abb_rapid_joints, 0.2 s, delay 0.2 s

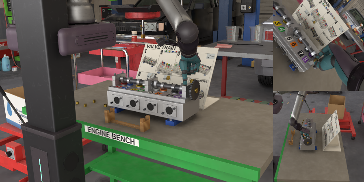R joints 8 74 -48 110 -66 -74 34, 409 -223 175, 0 0 -100, 93 38 0, 3, tips 15 34 124, 16 57 126, 7 45 63, -10 42 56, -21 41 51. Torso joints 915. Base. Camera -735 -825 499, 77 57 -27, 59 -81 -3
MoveAbsJ [7.6,73.9,-47.9,109.9,-65.8,-74.3,33.7], vmax, fine, tool0;
g_MoveTo 2.5;
Set_thumb [15.4,33.6,124.4];
Set_index [16.5,57.1,125.6];
Set_middle [6.5,45.1,63.1];
Set_ring [-10.1,41.7,56.5];
Set_little [-21.5,40.9,51.5];
Set_torso [915.1];
Set_base [0.0,0.0,0.0];

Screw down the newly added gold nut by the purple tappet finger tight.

MoveAbsJ [-4.5,67.0,-38.6,123.2,-21.6,-40.7,57.3], vmax, fine, tool0;
g_MoveTo 0.0;
Set_thumb [18.7,47.7,119.7];
Set_index [18.5,42.8,120.3];
Set_middle [6.5,44.6,63.2];
Set_ring [-10.3,42.9,55.9];
Set_little [-21.3,41.4,50.9];
Set_torso [916.1];
